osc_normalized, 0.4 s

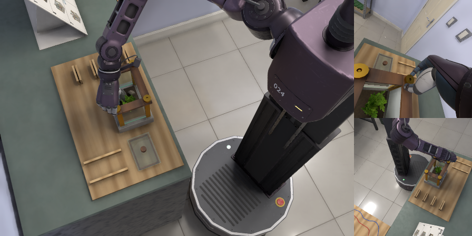R 398 -363 1038, 0 0 -100, 70 71 0, 14, tips 14 20 105, 13 56 105, 5 36 59, -8 34 53, -18 34 47. Base. Camera 592 127 2066, -28 -31 -91, -77 64 2

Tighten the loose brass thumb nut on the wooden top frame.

[0.000, 0.000, 0.000, 0.000, 0.000, 0.000, 0.74, -0.107, 0.034, 0.001, 0.096, -0.032, 0.001, 0.000, 0.000, 0.000, 0.000, 0.000, 0.007, 0.000, 0.000, 0.000, 0.000, 0.000, 0.000]
